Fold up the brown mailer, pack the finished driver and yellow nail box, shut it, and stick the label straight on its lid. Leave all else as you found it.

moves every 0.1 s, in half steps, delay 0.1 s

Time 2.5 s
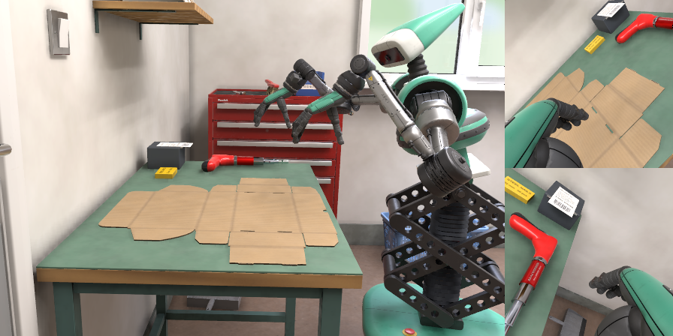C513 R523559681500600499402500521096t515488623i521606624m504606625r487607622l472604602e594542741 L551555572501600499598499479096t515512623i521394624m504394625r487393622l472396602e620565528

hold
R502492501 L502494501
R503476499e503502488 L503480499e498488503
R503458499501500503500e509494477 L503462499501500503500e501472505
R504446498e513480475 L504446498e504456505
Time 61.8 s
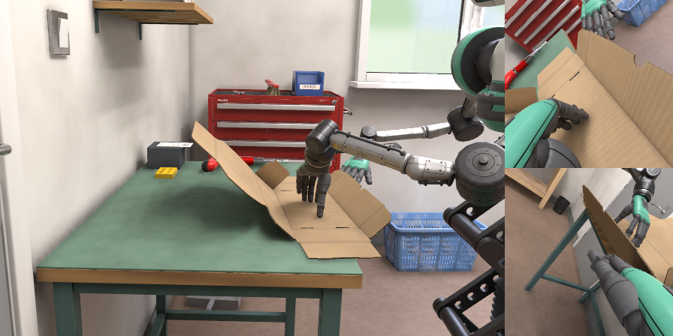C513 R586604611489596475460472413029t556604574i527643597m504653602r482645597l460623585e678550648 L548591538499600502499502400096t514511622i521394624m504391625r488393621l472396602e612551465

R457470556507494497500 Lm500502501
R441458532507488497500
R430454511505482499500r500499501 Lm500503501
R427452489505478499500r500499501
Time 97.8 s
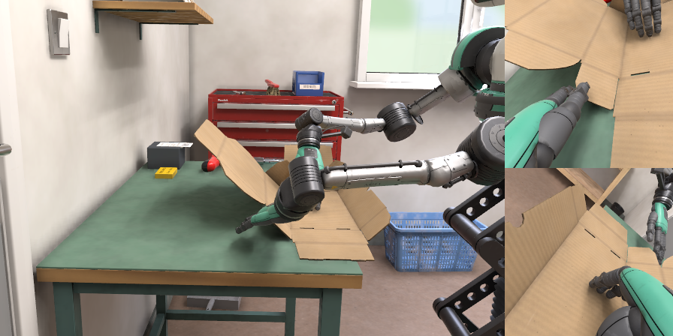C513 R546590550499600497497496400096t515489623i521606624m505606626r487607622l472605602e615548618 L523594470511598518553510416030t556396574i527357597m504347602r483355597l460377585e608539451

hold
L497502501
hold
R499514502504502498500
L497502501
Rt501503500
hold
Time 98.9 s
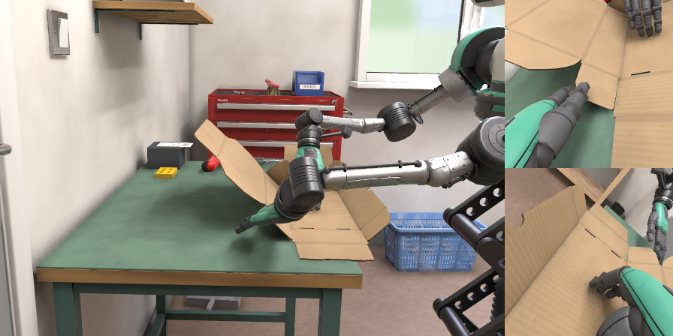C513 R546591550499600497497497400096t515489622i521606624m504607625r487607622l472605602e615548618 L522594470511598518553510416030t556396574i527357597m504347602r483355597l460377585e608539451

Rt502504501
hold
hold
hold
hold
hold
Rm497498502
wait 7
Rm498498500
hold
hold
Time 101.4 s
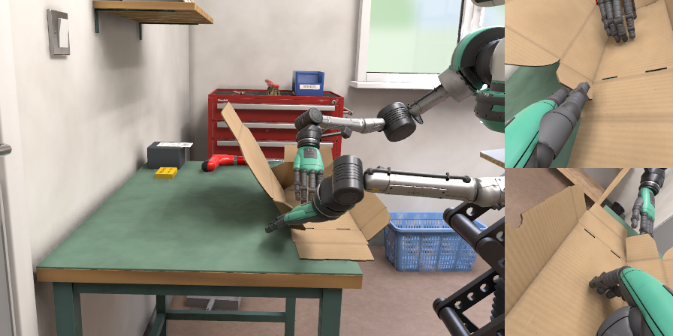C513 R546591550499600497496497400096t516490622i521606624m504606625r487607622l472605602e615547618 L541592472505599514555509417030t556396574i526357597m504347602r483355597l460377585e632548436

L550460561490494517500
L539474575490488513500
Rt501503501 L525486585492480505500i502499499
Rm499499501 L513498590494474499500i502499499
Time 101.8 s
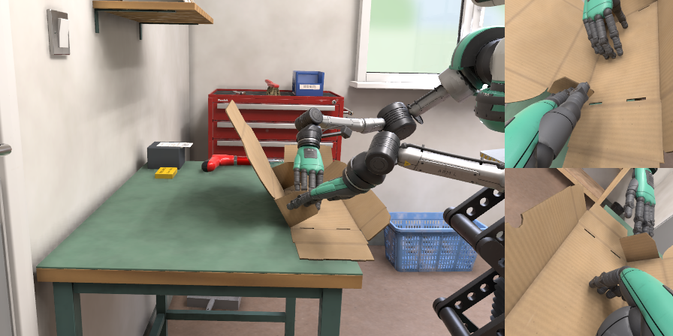C513 R546590550499600497496497400096t516490623i521606624m503606625r487607622l472605602e615547618 L549586486495600506562508422030t556396574i527357598m504347602r483355597l460377585e641548431

Rt501503501 L500510584498472496500i501498497
L490518574498474496500i500498498
L490522552499480497500i499499498
L489522533500486500500
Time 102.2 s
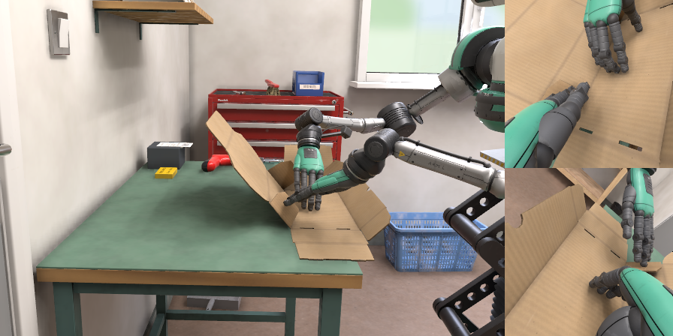C513 R546590550499600497496497400096t516490623i521606624m504606625r487607622l472605602e615547618 L549589500496600504575505434030t556396574i527355596m504347602r483355597l460377585e638553438

R501512503501500498500 L490520520500492500500i499501501
L492518514500494500500m501500500
Rt500503501 L493512508
hold
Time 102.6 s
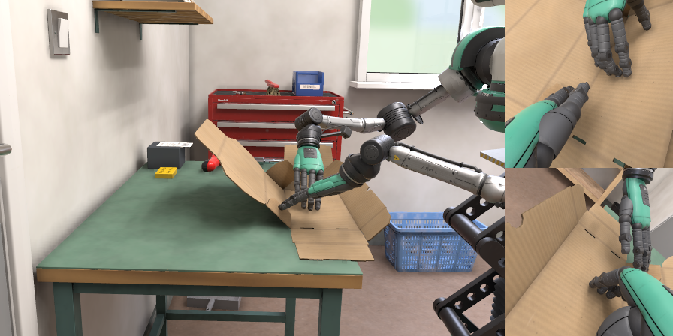C513 R546590550499600497497497400096t516490623i521606624m503606625r487607622l472605602e615547618 L547592503496600504579506438030t556396574i527356597m504346601r483355597l460377585e637556441

Rm500498501
Rt500502500
hold
hold
Rt500503501
hold
Lm500501501
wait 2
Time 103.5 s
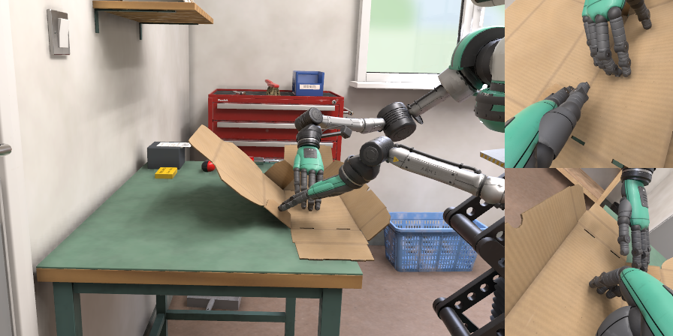C513 R546590550499600497496497400096t516490623i521606624m504606626r487607622l472605602e615547618 L547592504495600504578506438030t556396574i527356597m505346601r483355597l460377585e637556441

Rt499502500
Rm500498500 Lm500501501
hold
Rt499503501
Rt499502500 Lm500501502
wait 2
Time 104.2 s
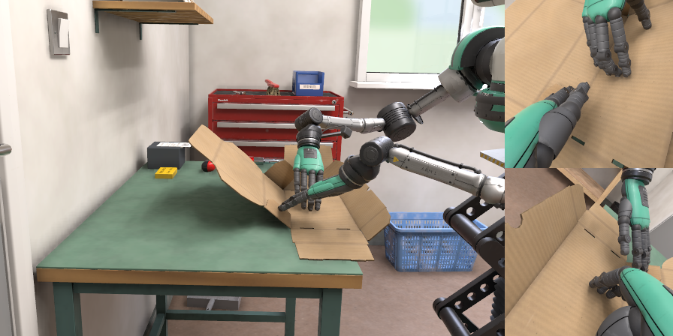C513 R546591550499600497496497400096t516490622i521606624m504606625r487607622l472605602e615547618 L547592503495600504578506438030t556396574i527356597m505346602r483355597l460377585e637556441

Rm501498501
Lm500502502
hold
hold
Lm500500499
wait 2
Lm500501501
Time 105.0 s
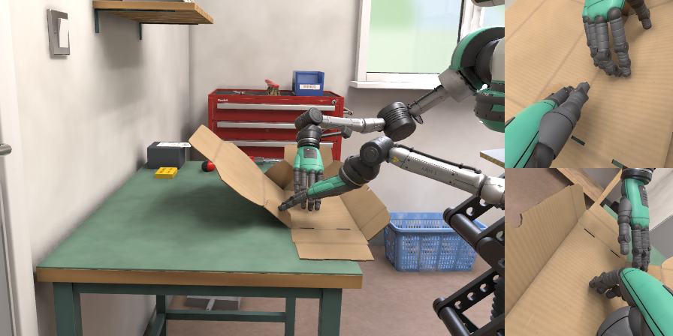C513 R546590550499600497496497400096t516490622i521606624m504607625r487607622l472605602e615547618 L547592504495600504578506438030t556396574i527356597m505347601r483355597l460377585e637556441

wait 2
Rm500497501 L506480471498514499500
L514460443498528499500m499501502
L509456424503536502500
L504468420507536504500m499500500
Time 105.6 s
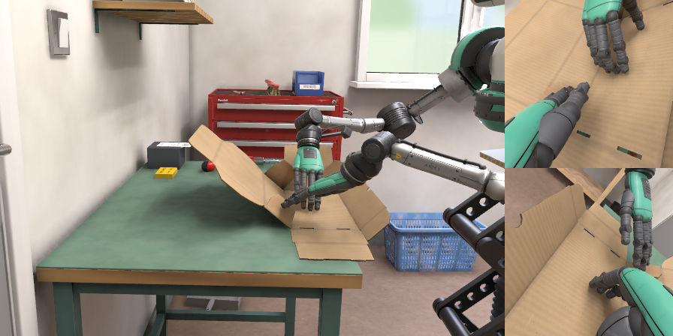C513 R546590550499600497496497400096t516490622i521606624m504607625r487607622l472605602e615547618 L549587496496600504570506429030t556396574i527356597m504347603r483355597l460377585e639550434

L514478415509530505500m500499499
L534486413509520505500
L554492411507512504500e572466455
Rt498502501 L565496411507508504500e585466460
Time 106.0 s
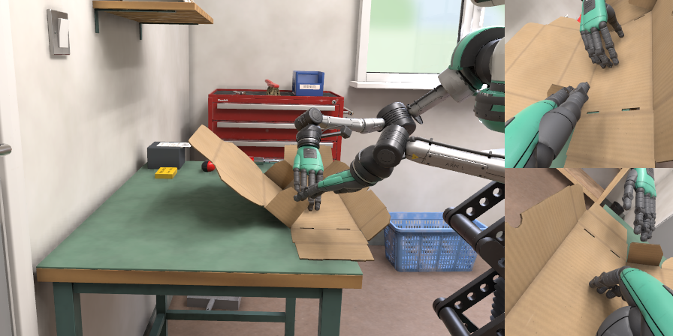C513 R546590550499600497496497400096t516490622i521606624m504607625r487607622l472605602e615547618 L554583479492599511555513417030t556396574i527356597m504346602r483355597l460377585e649542424

L575504419508504502500e592474471
L583514433508502502500e598488489
Rt498503500 L594526449508502502500e606508510
L601532461508502502500
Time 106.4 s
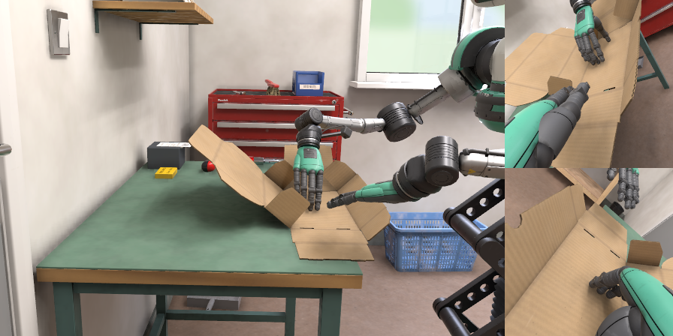C513 R546590550499600497496497400096t516490623i521606624m504606625r487607622l472605602e615548618 L570584464489598517552520417030t556396574i527356597m504346602r483355597l460377585e670540422

L605536465508500502500
L600540469506500501500
Rm500497501 L585554483506502501500
L560568501504504500500
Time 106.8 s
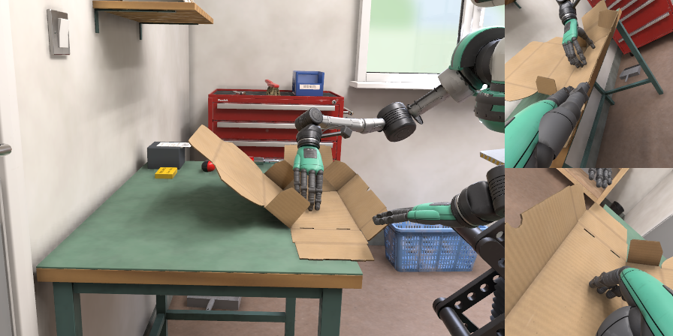C513 R546590550499600497496497400096t515490622i521606624m504607625r487607622l472605602e615548618 L591591458486596522551526418030t556396574i527356597m504346602r483355597l460377585e690544431

L530566532501506498500
L503550553
L481522563498504499500
L467496559498504499500e467504485
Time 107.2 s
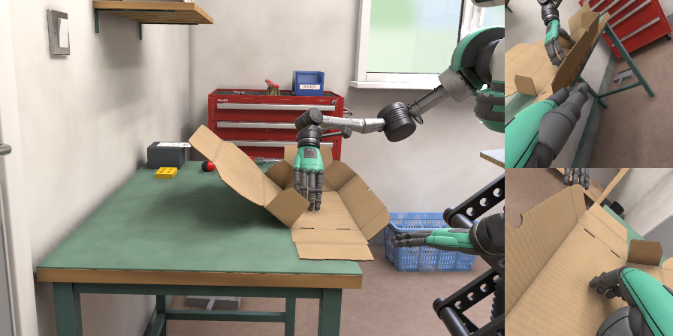C513 R546590550499600497496497400096t515490622i521606624m504607625r487607622l472605602e615548618 L596603465487596524548527417030t556396574i527356597m504346602r483355597l460377585e691547435

L448470532497510498500
Rm500496501 L434452505495516497500
L425446501495522497500
L423448519494524499500r499500500
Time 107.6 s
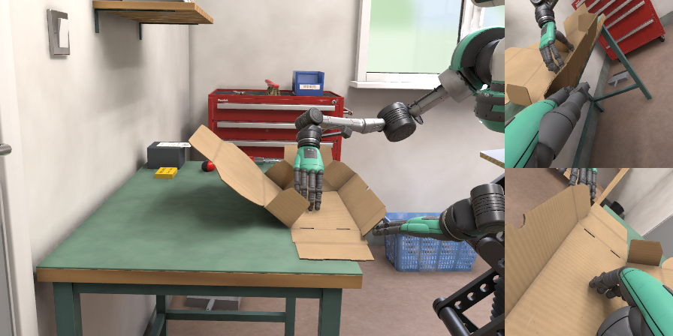C513 R546590550499600497496497400096t515490622i521606624m504607625r487607622l472605602e615548618 L585597470490597522541524412030t556396574i527356597m504346602r484356598l460377585e675546427

Rm501496501 L429454541492528498500
L441462558490532497500r499499499
L461478568489532498500
L481494570488532500500
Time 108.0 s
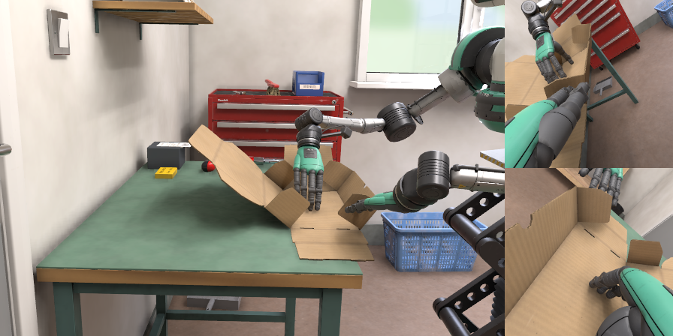C513 R546590550499600497496497400096t515490622i521606624m504606625r487607622l472605602e615548618 L572588479497599517521517404029t556396574i527356597m504348604r482355597l460377585e653545425

L499512563491526499500m500499498
L510524548493520500500
L512526531496512500500
L507520516i501500500
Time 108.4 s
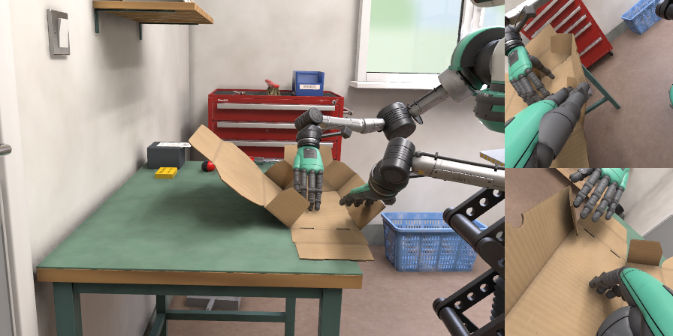C513 R546590550499600497496497400096t516490622i521606624m504606625r487607622l472605602e615548618 L572591490500599511504511401030t556396574i526356597m504347602r482355597l460377585e646548430

Rm500496501 L505516508i502500500
L504508500
L493482477504494500500
L481458451506484501500
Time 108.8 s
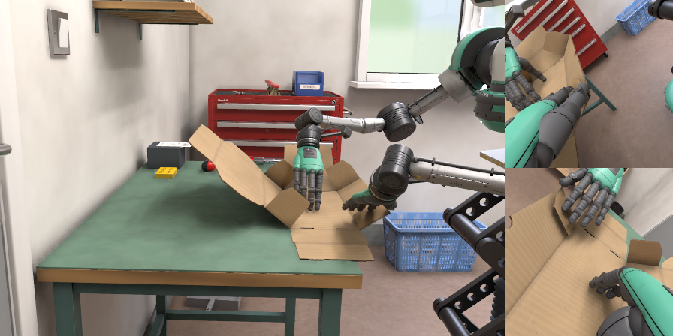C513 R546590550499600497496497400096t515490622i521606624m504606625r487607622l472605602e615548618 L574593491500599511504511401030t556396574i526356596m504347601r482355597l460377585e647548429

L488452432508472502500
L502462431509468501500i500501501
L508480456506478501500m500500501
hold
